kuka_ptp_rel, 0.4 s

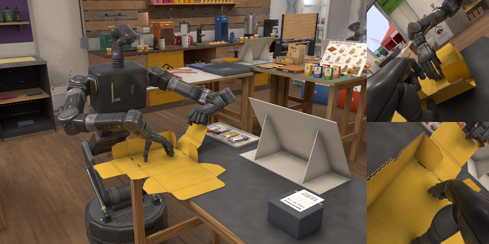R joints 81 26 -69 72 99 -71 -51, 571 -51 15, 2 3 -100, 1 100 3, 96, tips 15 -11 122, 21 104 125, 4 104 125, -13 105 122, -28 103 103. L joints 70 40 -44 74 118 -78 -63, 562 156 103, 2 -45 -89, -5 89 -45, 28, tips 16 -18 106, 16 -77 107, 6 -44 75, -10 -40 66, -22 -39 60. Torso joints 187. Base. Camera 1794 -678 643, -80 50 -32, 53 84 -2

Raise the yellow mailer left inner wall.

R: GRIP(85.7)
L: PTP_REL {A1 5.94, A2 -4.80, A3 -4.26, A4 4.52, A5 -7.10, A6 1.61, A7 11.60}
